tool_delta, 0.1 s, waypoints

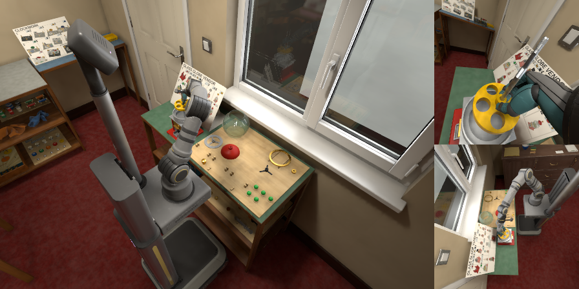R -191 875 1139, -35 94 -2, -4 1 100, 11, tips 12 25 104, 19 49 105, 5 48 104. Base. Camera 1920, 0 74 68, 100 0 0

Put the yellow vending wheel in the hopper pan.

R488499537499500502489t502516495i498490496m501494498 B500500500
